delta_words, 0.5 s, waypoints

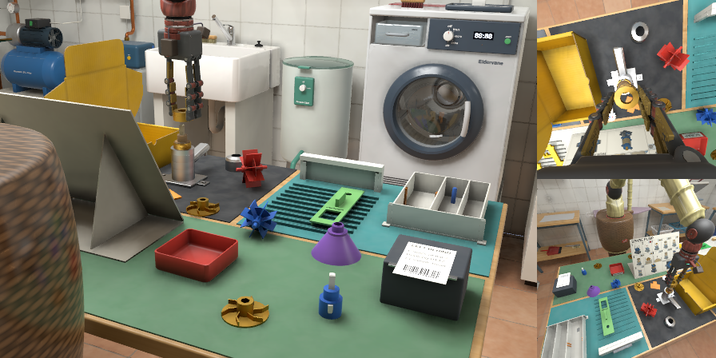R -193 310 1327, 1 100 2, 85 0 -53, 48. Base. Camera 491, 1 34 94, 100 -2 0

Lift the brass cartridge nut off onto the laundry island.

R right 66 down 14 near 45 cw 52 tipleft 1 close 10 B500500500
